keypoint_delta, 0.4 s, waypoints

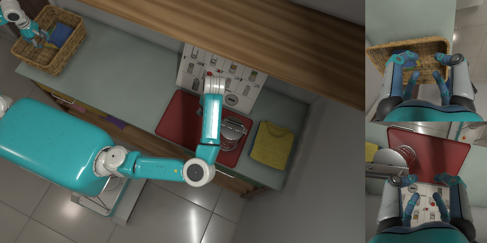R 102 1032 426, 0 100 0, -50 0 87, 46, tips 0 -30 123, 29 0 123, 0 30 123, -30 0 123. L -677 1074 802, 2 100 7, 20 6 -98, 46, tips 0 30 123, 29 0 123, 0 -29 123, -29 0 123. Base. Camera 1330, 0 94 34, 100 0 0

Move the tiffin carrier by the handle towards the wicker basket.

R607494439493500489512501507t500500500i501500500m500501500r500500500 L559474452504497480480506483t500500500i501500500m500499500r499500500
